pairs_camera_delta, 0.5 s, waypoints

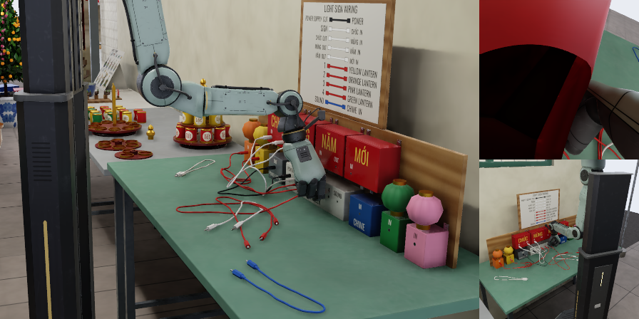R 194 98 1782, 5 76 65, 33 60 -73, 0, tips 23 44 129, 25 66 131, 8 54 76, -14 52 67. Base. Camera 546, 2 -97 -23

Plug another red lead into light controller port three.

position x=+7 y=-1 z=+2 thumb thumb_x=+4 thumb_y=+21 thumb_z=-13 index index_x=+4 index_y=-19 index_z=-14 middle middle_x=+0 middle_y=+1 middle_z=+0 ring ring_x=+0 ring_y=+0 ring_z=-1 | base forward=+0 left=+0 turn_left=+0.0
